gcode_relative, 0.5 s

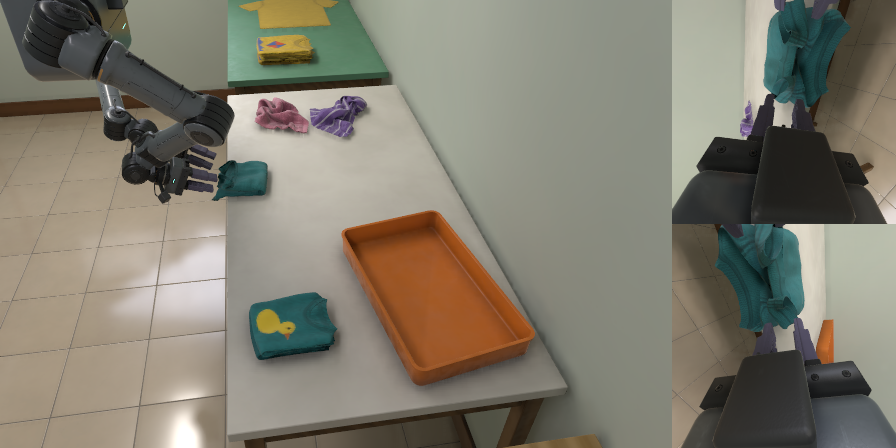R 260 -60 49, 90 17 -41, 42 0 91, 28. L 248 60 50, 90 -18 -40, -40 0 -92, 28. Base. Camera 477 -1369 933, 9 77 -63, 99 -11 0

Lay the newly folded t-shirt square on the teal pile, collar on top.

T1 G91 G1 X0.3 Y0.7 Z0.2
M100 (base) -67.6 -6.7 0.1
